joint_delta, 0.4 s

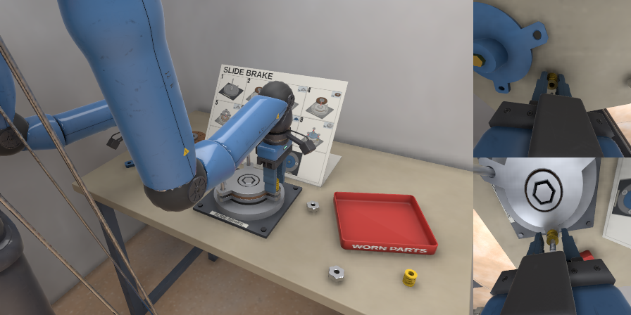R joints -4 2 99 0 -101 -93, 447 -190 85, 0 0 -100, 99 13 0, 38. L joints -3 -13 102 0 -89 -20, 352 203 17, 0 0 -100, -38 -92 0, 21. Torso joints 830. Base. Camera -140 -574 586, 65 56 -52, 63 -77 -4

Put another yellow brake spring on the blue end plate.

R500498497500506500500 L500500499500500500479 B500500500
